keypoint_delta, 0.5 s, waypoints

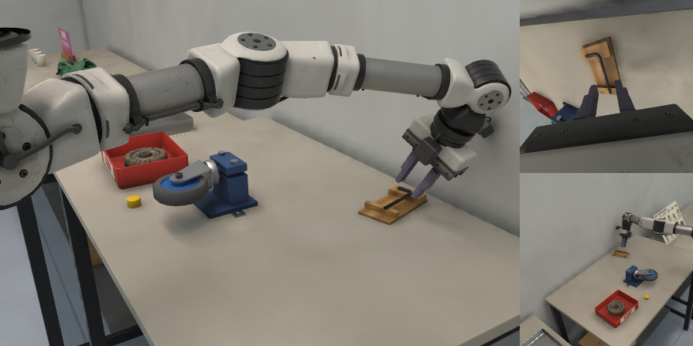R 256 409 897, -35 87 35, 56 49 -66, 31. Base. Camera 473, -1 39 92, 100 4 0

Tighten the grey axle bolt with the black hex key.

R489517500519508498500491523 B500500500
